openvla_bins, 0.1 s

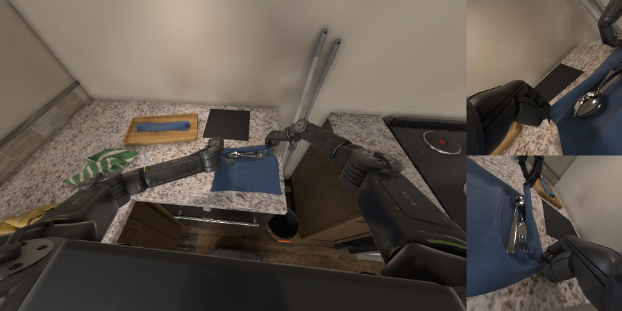R 188 -45 790, -6 55 84, -84 -48 26, 0, tips 13 43 100, 20 48 105, 3 46 104, -11 43 102, -23 45 92. L -57 -31 727, 4 26 96, -9 96 -26, 0, tips 16 -43 100, 18 -51 107, 4 -39 101, -10 -41 102, -23 -42 92. Base. Head 6 54. Camera 1542, 0 -58 -81

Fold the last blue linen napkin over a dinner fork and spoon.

128 127 127 128 128 128 0 128 128 128 128 128 128 128 128 128 128 128 128 128 128 128 128 128 128 128 128 128 0 128 128 128 128 128 128 128 128 128 128 128 128 128 128 128 128 128 128 128 128
